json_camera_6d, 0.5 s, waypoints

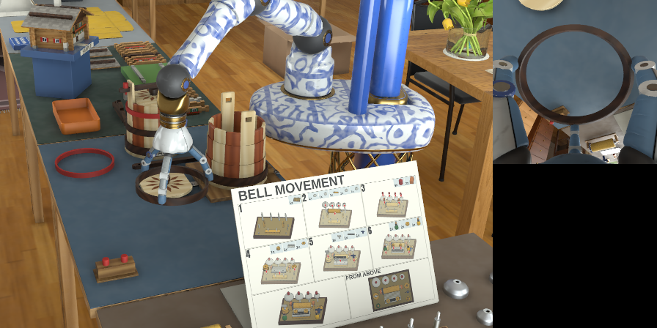R -174 43 1639, -6 90 44, 78 32 -55, 142, tips 0 -92 141, 79 45 141, -78 45 141. Base. Camera 899, 4 -90 -44
{"arm": {"position": [-0.174, 0.043, 1.639], "rotation": [0.629, -0.309, 0.713, 0.776, 0.315, -0.547], "gripper": 0.142, "thumb": [0.000, -0.092, 0.141], "index": [0.079, 0.045, 0.141], "middle": [-0.078, 0.045, 0.141]}, "base": [0.000, 0.000, 0.000]}

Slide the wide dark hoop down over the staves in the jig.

{"arm": {"position": [-0.139, -0.093, 1.711], "rotation": [0.824, -0.213, 0.524, 0.564, 0.393, -0.727], "gripper": 0.142, "thumb": [0.000, -0.082, 0.145], "index": [0.064, 0.037, 0.147], "middle": [-0.065, 0.037, 0.147]}, "base": [0.000, 0.000, 0.000]}
